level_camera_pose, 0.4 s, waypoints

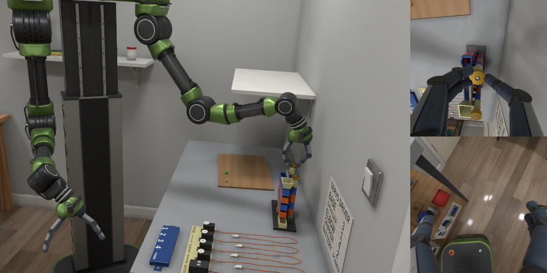R -380 747 1024, 21 87 -45, -90 0 -43, 126, tips 0 -88 137, 12 87 139, -12 87 139. L 375 553 1334, -6 100 1, 98 6 -18, 18, tips 0 18 144, 12 -17 146, -12 -17 146. Base. Camera 1556, 2 33 94, 100 -5 0
R405687506521587455410500457126t500500500i500500500m500500500 L594638583494600501598506482018t500500500i500500500m500500500 B500500500

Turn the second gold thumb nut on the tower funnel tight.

Rm500500499 L594638584494600498598507521026t500504500i500496500m500496500
